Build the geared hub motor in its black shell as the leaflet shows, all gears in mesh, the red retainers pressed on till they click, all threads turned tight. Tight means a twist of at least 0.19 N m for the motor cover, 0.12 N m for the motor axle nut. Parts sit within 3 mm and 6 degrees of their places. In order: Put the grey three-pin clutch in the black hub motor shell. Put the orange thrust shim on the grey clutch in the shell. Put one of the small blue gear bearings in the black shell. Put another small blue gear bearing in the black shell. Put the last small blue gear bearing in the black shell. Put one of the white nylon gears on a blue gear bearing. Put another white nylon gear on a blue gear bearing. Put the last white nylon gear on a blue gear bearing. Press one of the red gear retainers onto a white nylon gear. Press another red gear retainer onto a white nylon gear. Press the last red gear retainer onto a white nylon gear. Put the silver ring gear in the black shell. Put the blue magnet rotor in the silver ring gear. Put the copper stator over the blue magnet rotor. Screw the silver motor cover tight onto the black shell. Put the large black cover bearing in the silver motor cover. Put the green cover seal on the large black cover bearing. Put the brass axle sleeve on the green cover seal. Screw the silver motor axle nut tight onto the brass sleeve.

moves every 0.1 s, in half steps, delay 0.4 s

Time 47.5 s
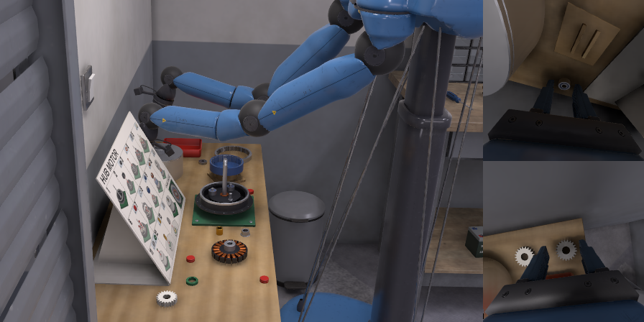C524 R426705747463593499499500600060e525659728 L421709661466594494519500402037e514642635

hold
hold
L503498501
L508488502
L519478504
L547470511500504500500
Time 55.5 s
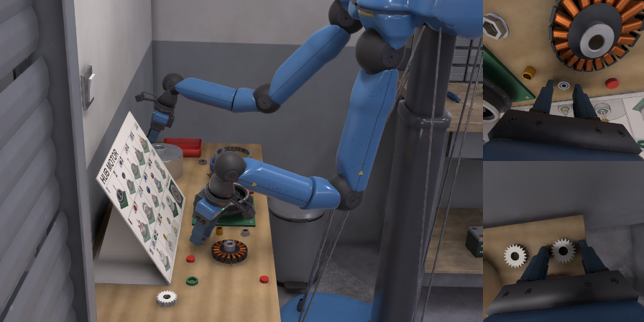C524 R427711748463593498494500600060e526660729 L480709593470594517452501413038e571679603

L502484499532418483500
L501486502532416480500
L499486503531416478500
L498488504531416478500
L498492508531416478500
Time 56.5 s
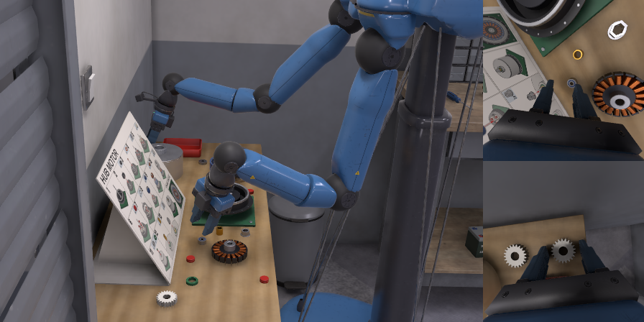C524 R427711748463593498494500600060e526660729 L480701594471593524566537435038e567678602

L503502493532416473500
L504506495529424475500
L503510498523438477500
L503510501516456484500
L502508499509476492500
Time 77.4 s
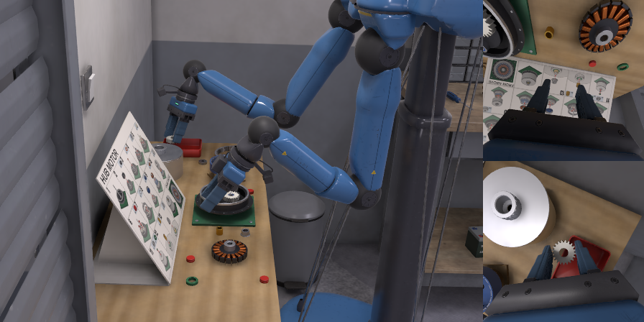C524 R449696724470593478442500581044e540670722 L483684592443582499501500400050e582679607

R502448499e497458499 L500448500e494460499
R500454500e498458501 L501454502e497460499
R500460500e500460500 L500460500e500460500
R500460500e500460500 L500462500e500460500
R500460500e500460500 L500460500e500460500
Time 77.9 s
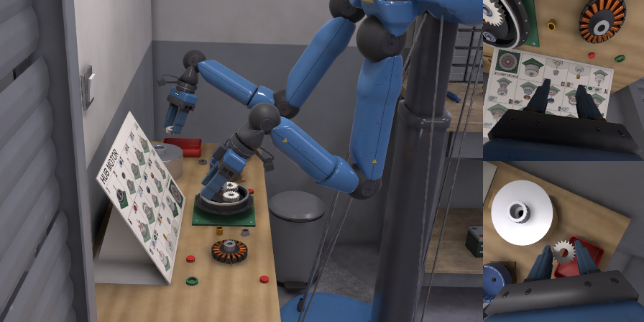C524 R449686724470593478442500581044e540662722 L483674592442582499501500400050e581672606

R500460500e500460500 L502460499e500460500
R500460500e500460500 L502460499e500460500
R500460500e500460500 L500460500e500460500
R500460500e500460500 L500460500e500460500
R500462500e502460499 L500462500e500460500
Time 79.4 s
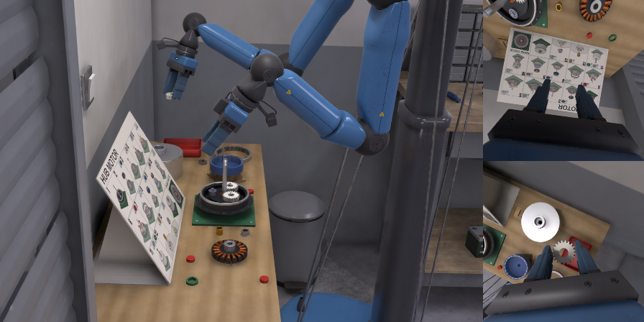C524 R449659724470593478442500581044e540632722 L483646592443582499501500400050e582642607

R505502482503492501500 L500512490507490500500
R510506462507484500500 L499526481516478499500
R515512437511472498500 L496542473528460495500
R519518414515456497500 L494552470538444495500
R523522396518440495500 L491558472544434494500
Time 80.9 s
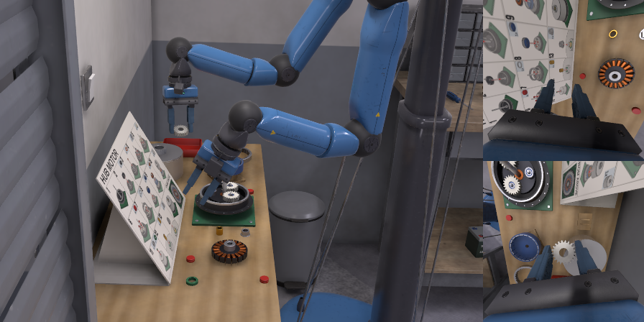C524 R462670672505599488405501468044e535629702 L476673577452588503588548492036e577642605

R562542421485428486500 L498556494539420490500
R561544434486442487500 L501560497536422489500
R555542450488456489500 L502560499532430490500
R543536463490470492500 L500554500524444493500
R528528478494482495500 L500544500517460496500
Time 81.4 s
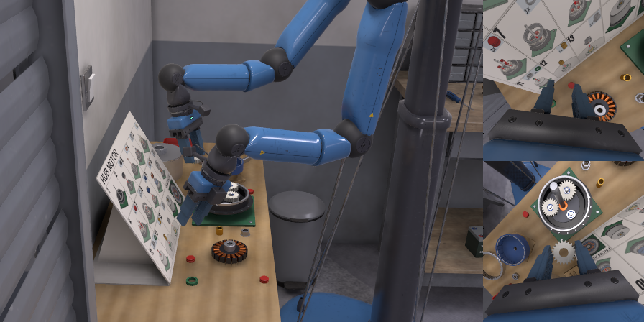C524 R475680646528596494459507409044e529621688 L474687572459591505566526571036e571641602

R515518490496490498500 L501534502509476496500
R505510497 L501522502506486498500
R502506499 L501510502
hold
hold
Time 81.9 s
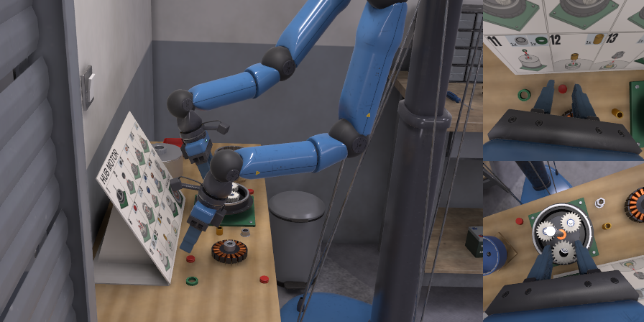C524 R486689635537593497491501400044e530618680 L474701572462593506522503598036e569641601

hold
R500502500 L500506500
R500506500500502500500 L500514500
R500508500 L499518498
R500510500 L499520498500502500500
R500512500 L500518500
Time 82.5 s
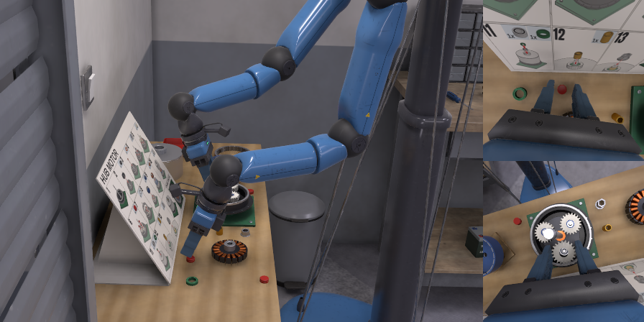C524 R487691634537593497492500400044e530618680 L474705572463593506516500599036e568641600

R500514500 L500510500
R500514500 L500504500
R500514500
R500512500
R500508500
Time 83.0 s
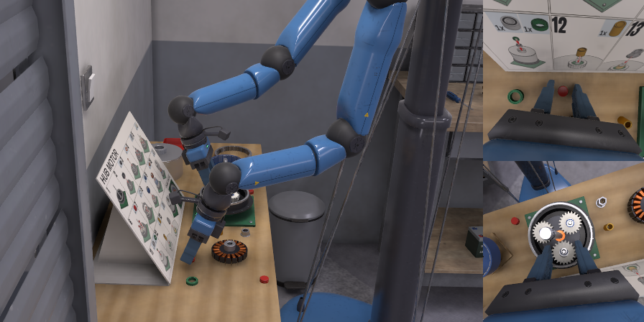C524 R487694634537593496491500400044e529617679 L474710572463593506517500599036e567640600

hold
R500500500
hold
hold
R500500500500500500510 L500498500500500500464
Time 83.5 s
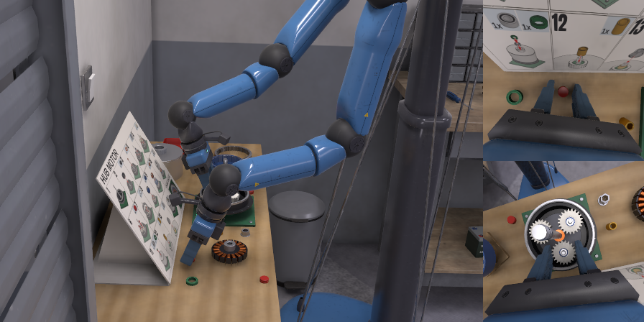C524 R487697634537593496491500400044e528616678 L474710572463593506517500599036e567640600

R500500500500500500506
hold
hold
hold
hold
R500492500 L501494504
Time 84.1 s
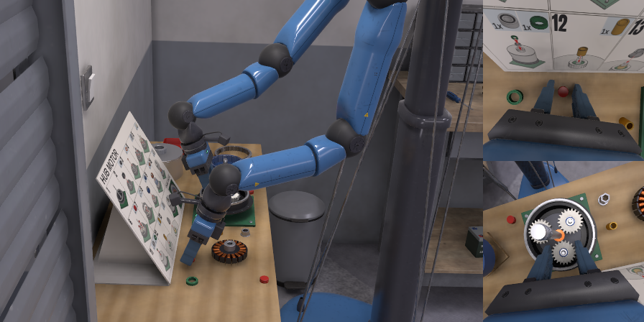C524 R487697634537593496491500400048e527615678 L474710572463593506517500599032e567640600

R497480502501504502500 L503486508500502500500
R497472514502512503500 L510474522499508498500
R502468530503526505500 L521466544499516498500
R510472549505542507500 L530462564499526498500
R522482563506556508500 L533462577498536497500
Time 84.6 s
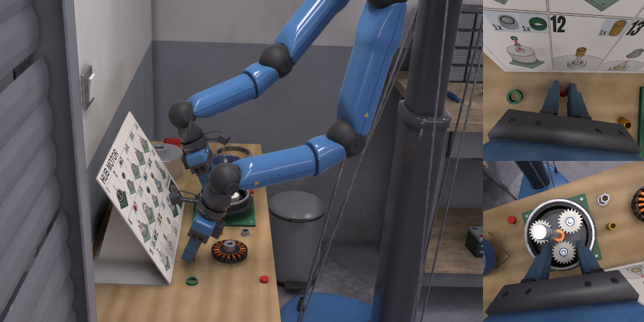C524 R487696634537593496491500400050e528616679 L474709572463593506517500599019e567641600

R534492567503568508500 L536462587499544496500
R545504561500578507500 L539464595501550497500
R556516556499586506500 L540466601502554499500
R565524548496588501500 L542470603504554499500
R568530538492584498500 L542474603506550501500
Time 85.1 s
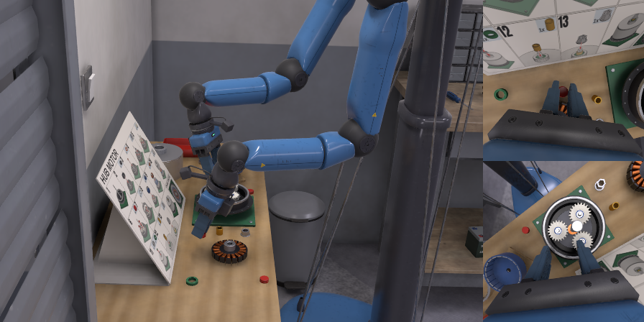C524 R489689646528595488455502411050e540629691 L481700588467594513540501592019e575642604

R564538529491572497500 L539478595504542502500
R554540521489558495500 L534482584504530502500
R535540515492542496500 L525490565503516501500
R520536508496526498500 L517498546
R508526502499512498500 L509506528
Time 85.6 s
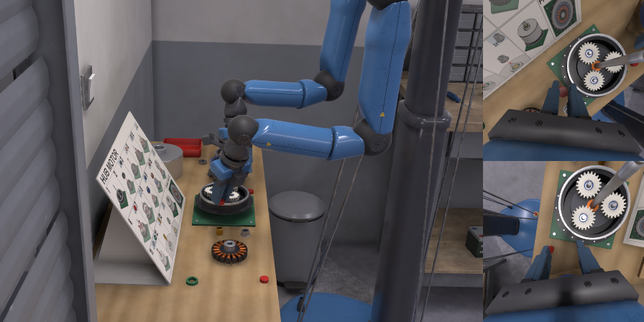C524 R506695659508595469405498470050e571641710 L492691615477593528578500563019e584642607

R502516499499504498500 L504508512
R500508500 L501506502
hold
hold
R500500500 L500500500
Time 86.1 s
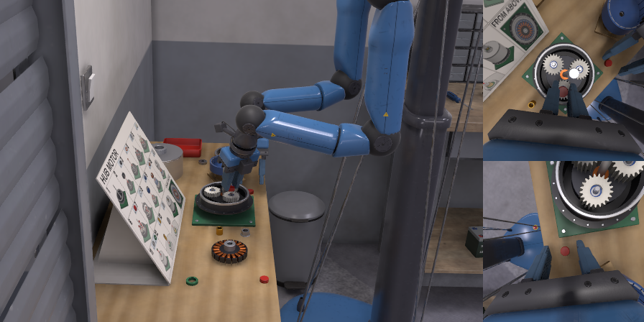C524 R513704662500593463400500499050e585642716 L498690629480593531584500555019e589642606

hold
R500502500500500500486 L500502500
R501506502 L500504500
R501514502 L501506502
R501520502 L501508502
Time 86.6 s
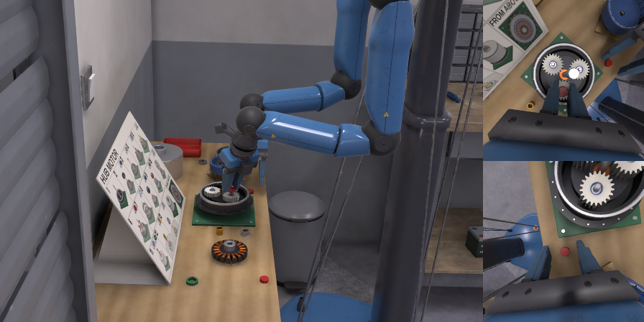C524 R513705662501593463400500499050e585642716 L498691629480593531584500555019e589642606

R499520503 L500510500
R498516501 L497508499501500502500
R500510500 L499504498
L502502499
L503502501
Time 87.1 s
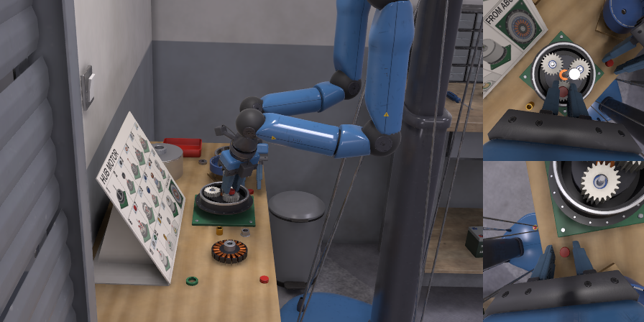C524 R513708662501593463400500499036e585642716 L498692629480593531584500555019e589642606

R500500500 L502502503
L502504503
L501506502
L500508500
L500512500
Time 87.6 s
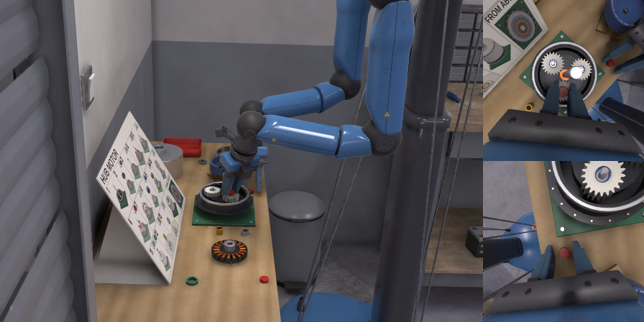C524 R513710662501593463400500499036e585642716 L497693629479593531584500555019e590642606

L498516501
L499518503
L499520503
hold
L499518503
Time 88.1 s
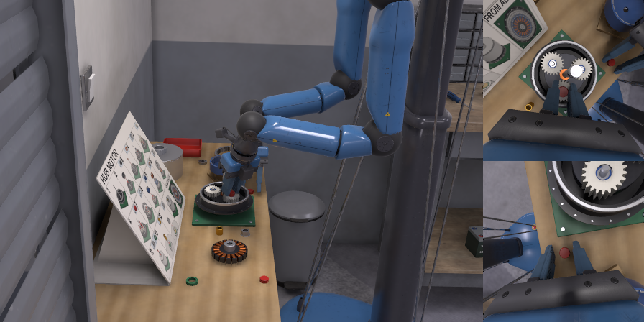C524 R513710662500593463400500499036e585642716 L498694629479593531584501555019e590642606

L499508503
L499500503
L499494503
L500492500
hold
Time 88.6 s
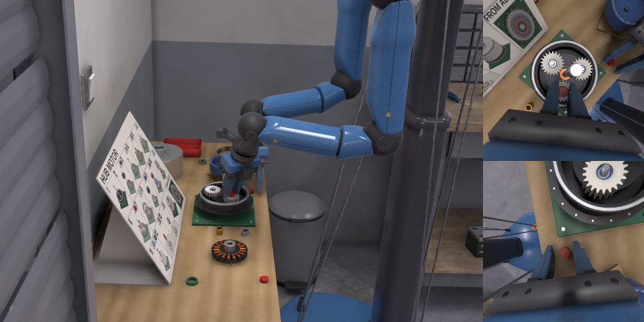C524 R513710662500593463400500499036e585642716 L498694629479593531584501555019e590642606

L502494499
hold
hold
hold
hold
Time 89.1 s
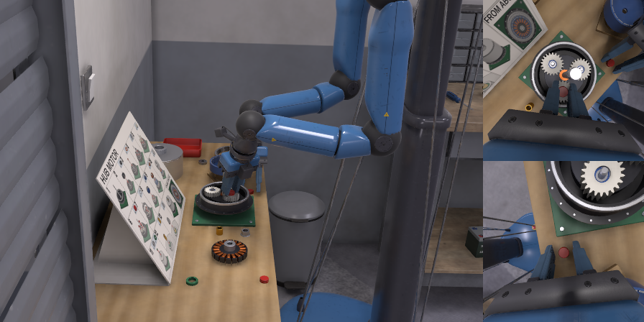C524 R513710662501593463400500499036e585642716 L498693629480593531584500555019e590642606

hold
R503498498
hold
R502500499
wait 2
R500500500500500500464 L501496497499500498516
hold
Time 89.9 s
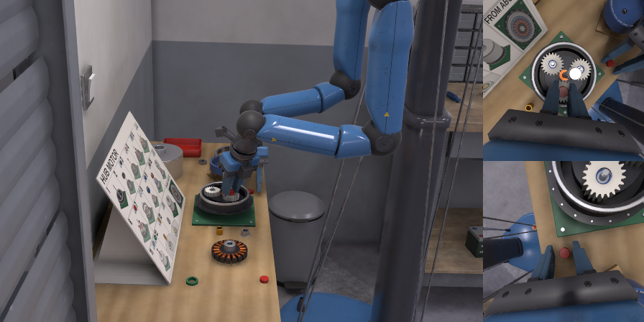C524 R513710662501593463400500499036e585642716 L498693629479593532584500555019e590642606

hold
R502498499
hold
hold
R500498500 L503498498
R500492500 L506492488
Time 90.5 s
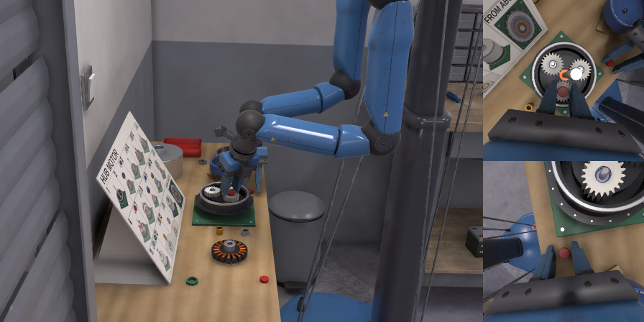C524 R513710662501593463400500499033e585642716 L497693629480593531584500554026e589642606

R500482500 L512488468500502500500
R496470498501502502500 L520496438498508501500
R492460491501506502500 L528506410493518500500
R484450480500516500500 L533512390490530500500
R474446469500526500500 L535518381487538499500
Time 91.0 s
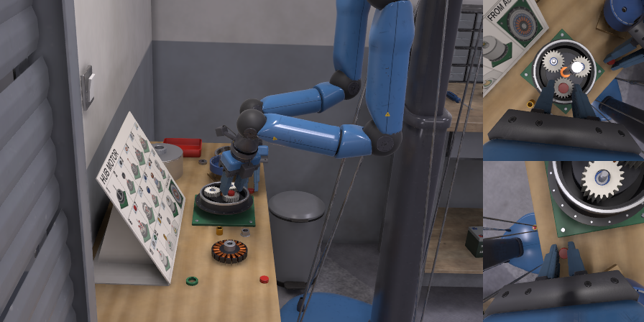C524 R513709662501593463400500499020e585642716 L498691627480593531584500554035e590642606

R466448458502532499500 L534522377486544497500
R465456449500536500500 L531524376485548496500
R465466446500536500500 L531528376487548495500
R468476449498530501500 L532528378489546495500
R470484457498522501500 L535524381492540496500
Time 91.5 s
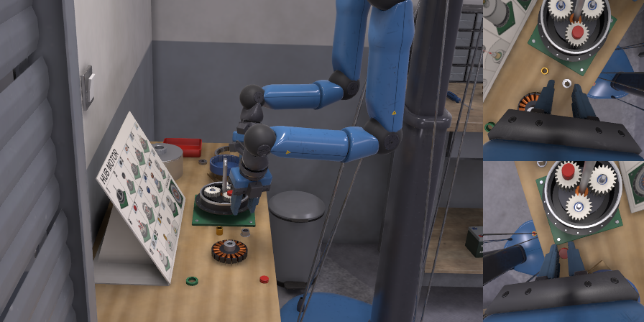C524 R508696657494593464401500514020e583642716 L507694599487595528595503531035e591642609

R476492465498516501500 L534520391492532496500
R483498475498512501500 L529516412493520497500
R490504485 L522514436496510498500
R494506492500502500500 L513512462
R498506497 L506510484
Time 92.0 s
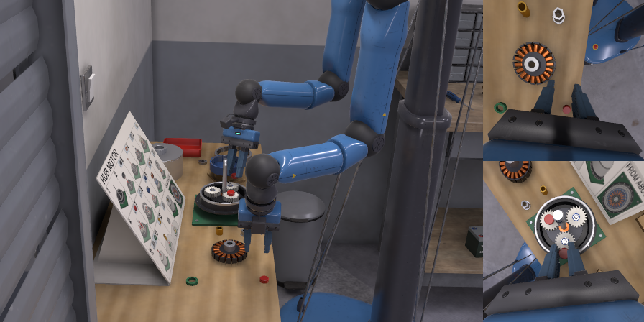C524 R499689643485593466409500541020e574642710 L516701566501597523600501491035e579642604

R500504500 L501506494
R501502502
L500502500
hold
hold
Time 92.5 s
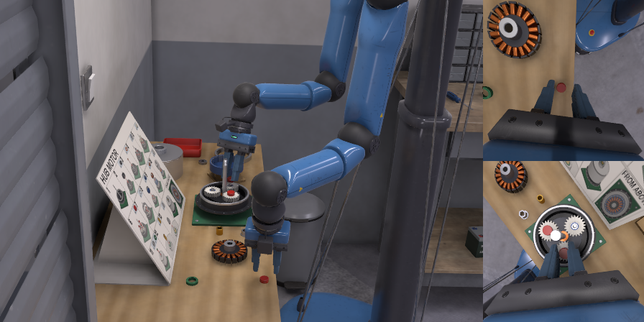C524 R497690640483593467411500545020e571641707 L520705554503598521599500484035e574641599

R498504501 L497504499
R498508501 L497512499
R498508501 L497518499
R500508500 L498522501
R499508498 L498518501
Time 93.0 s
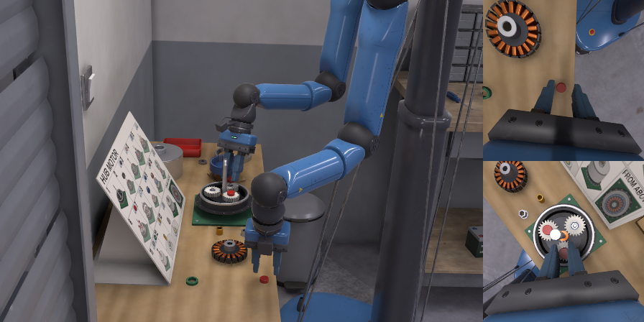C524 R497691640483593467411500545020e571641707 L520706554504598520599500484035e574641599

R499506498 L500510500
R500504500 L500504500
R503504501
R501502502
R499502503
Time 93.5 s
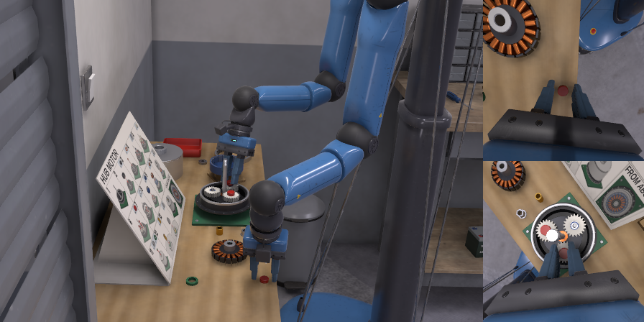C524 R497693640483593467411500545020e571641707 L519710554504598520599500484035e573641598

R499504503
R500506500
R500510500 L500500500
R500516500
R500518500
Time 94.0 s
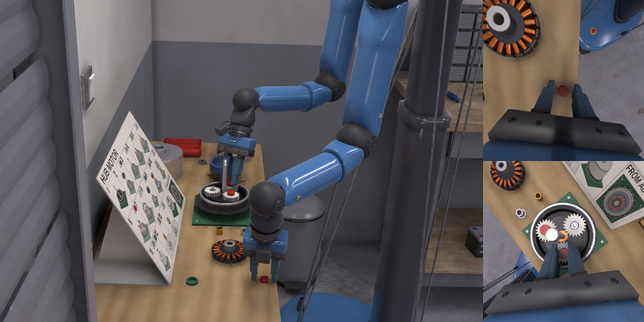C524 R497693640483593466411500545020e571641707 L519711554503598520599500484035e573641598

R500520500
hold
R499518498
R499510498
R499500498
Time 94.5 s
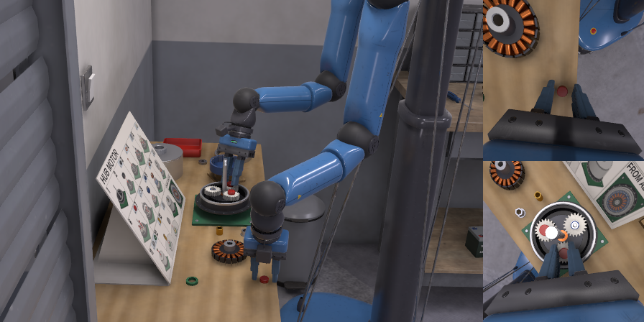C524 R497694641482592466411499545020e571641708 L520711554503598520599500484035e573641598

R499494498
R500490500
R501490502
hold
hold
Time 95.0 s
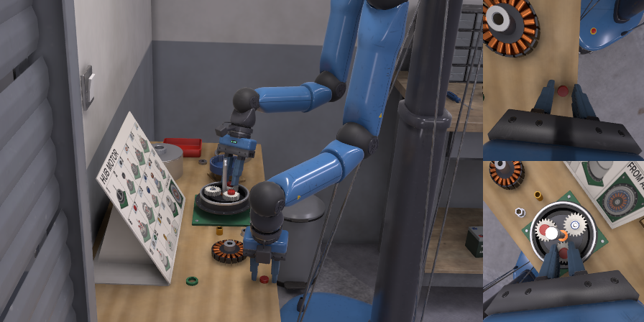C524 R497694640483593467411500545020e572641708 L519711553503598520599500484035e573641598

hold
hold
hold
hold
hold
R501494504500500500510 L502498503500500500464
